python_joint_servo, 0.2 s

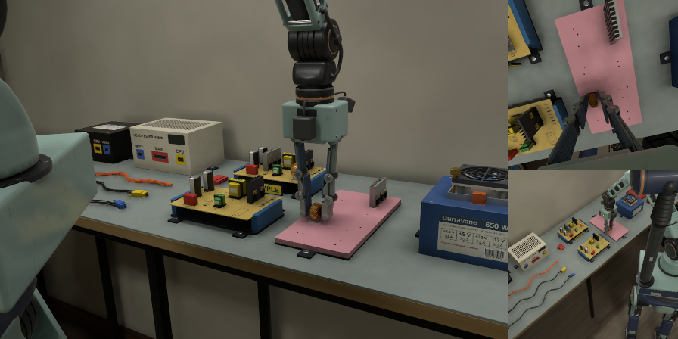R joints -36 51 11 93 -14 37 1, 413 368 41, 0 0 -100, 80 -60 0, 28. Torso joints 407. Base. Camera 266 -428 350, 5 96 -28, 100 -7 -5
arm.servo_j([-0.625, 0.894, 0.194, 1.631, -0.251, 0.647, 0.022])
arm.gripper.move(0.028)
torso.move(0.407)
base.move(0.000, 0.000, 0.000)

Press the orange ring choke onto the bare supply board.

arm.servo_j([-0.626, 0.895, 0.193, 1.631, -0.251, 0.644, 0.023])
arm.gripper.move(0.001)
